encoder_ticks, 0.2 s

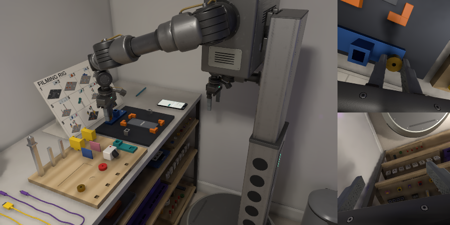R joints -27 6 -12 131 -1 -104 14, 226 -222 26, 0 0 -100, 0 100 0, 110. L joints 72 15 -98 55 -69 -7 143, 600 203 52, 0 0 -100, -24 97 0, 25. Torso joints 876. Base. Camera -258 1043 703, 46 -75 -48, -86 -51 -2
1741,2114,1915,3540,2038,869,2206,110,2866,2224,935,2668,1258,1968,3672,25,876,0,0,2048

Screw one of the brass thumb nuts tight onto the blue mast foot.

1741,2114,1915,3540,2038,869,2205,110,2863,2221,934,2662,1262,1967,3668,0,876,0,0,2048
